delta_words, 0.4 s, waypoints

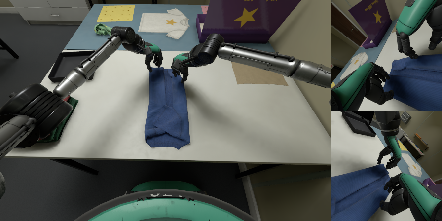R 60 436 449, -1 100 2, -52 -2 85, 31, tips 15 24 125, 21 70 126, 4 70 125, -13 71 122, -28 72 109. L -53 452 536, 3 100 2, -70 4 -71, 32, tips 15 -23 125, 21 -70 125, 4 -70 125, -12 -71 122, -28 -73 109. Base. Head 0 51. Camera 1297, 0 84 54, 100 0 0

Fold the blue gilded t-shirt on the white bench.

R left 2 down 31 away 107 ccw 5 open 1t500500500m500500500r500500500l500500500 L left 13 down 12 away 23 ccw 7 close 1t500500500i500500500r500501500l500500500 E500500
